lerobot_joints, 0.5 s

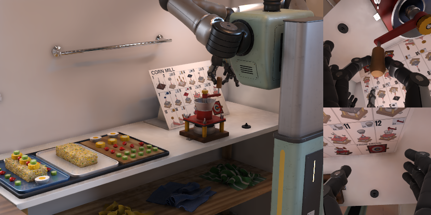R joints 114 51 -118 106 -68 0 -126, 577 -298 215, 25 0 -97, 0 -100 0, 91, tips 0 -55 145, 23 54 147, 0 54 147, -23 54 147. L joints 112 -2 -101 111 -69 2 76, 416 -116 239, 22 -14 -97, 61 79 2, 17, tips 0 19 144, 23 -78 145, 0 -15 146, -23 -78 145. Torso joints 757. Base. Camera -1203 1620 748, 73 -63 -26, -65 -76 0
{"right_j1.pos": 113.7, "right_j2.pos": 50.9, "right_j3.pos": -118.3, "right_j4.pos": 106.2, "right_j5.pos": -68.1, "right_j6.pos": -0.3, "right_j7.pos": -126.3, "right_grip.pos": 73, "right_thumb_x.pos": 0.0, "right_thumb_y.pos": -55.4, "right_thumb_z.pos": 144.9, "right_index_x.pos": 23.0, "right_index_y.pos": 53.8, "right_index_z.pos": 146.6, "right_middle_x.pos": 0.0, "right_middle_y.pos": 53.8, "right_middle_z.pos": 146.7, "right_ring_x.pos": -23.0, "right_ring_y.pos": 53.6, "right_ring_z.pos": 146.8, "left_j1.pos": 112.2, "left_j2.pos": -1.5, "left_j3.pos": -101.0, "left_j4.pos": 110.8, "left_j5.pos": -68.8, "left_j6.pos": 1.9, "left_j7.pos": 75.6, "left_grip.pos": 13, "left_thumb_x.pos": 0.0, "left_thumb_y.pos": 19.3, "left_thumb_z.pos": 144.5, "left_index_x.pos": 23.0, "left_index_y.pos": -77.9, "left_index_z.pos": 145.2, "left_middle_x.pos": 0.0, "left_middle_y.pos": -15.4, "left_middle_z.pos": 146.5, "left_ring_x.pos": -23.0, "left_ring_y.pos": -77.6, "left_ring_z.pos": 144.9, "t1.pos": 757.2, "forward.pos": 0.0, "left.pos": 0.0, "turn_left.pos": 0.0}

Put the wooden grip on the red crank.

{"right_j1.pos": 113.7, "right_j2.pos": 50.9, "right_j3.pos": -118.3, "right_j4.pos": 106.1, "right_j5.pos": -68.1, "right_j6.pos": -0.2, "right_j7.pos": -126.3, "right_grip.pos": 73, "right_thumb_x.pos": 0.0, "right_thumb_y.pos": -54.9, "right_thumb_z.pos": 144.9, "right_index_x.pos": 23.0, "right_index_y.pos": 54.1, "right_index_z.pos": 146.6, "right_middle_x.pos": 0.0, "right_middle_y.pos": 54.9, "right_middle_z.pos": 146.6, "right_ring_x.pos": -23.0, "right_ring_y.pos": 54.0, "right_ring_z.pos": 146.8, "left_j1.pos": 110.5, "left_j2.pos": -1.7, "left_j3.pos": -102.5, "left_j4.pos": 111.2, "left_j5.pos": -67.8, "left_j6.pos": -0.2, "left_j7.pos": 74.2, "left_grip.pos": 2, "left_thumb_x.pos": 0.0, "left_thumb_y.pos": 8.6, "left_thumb_z.pos": 140.9, "left_index_x.pos": 23.0, "left_index_y.pos": -77.8, "left_index_z.pos": 145.2, "left_middle_x.pos": 0.0, "left_middle_y.pos": 1.4, "left_middle_z.pos": 139.6, "left_ring_x.pos": -23.0, "left_ring_y.pos": -78.5, "left_ring_z.pos": 144.8, "t1.pos": 757.2, "forward.pos": 0.0, "left.pos": 0.0, "turn_left.pos": 0.0}
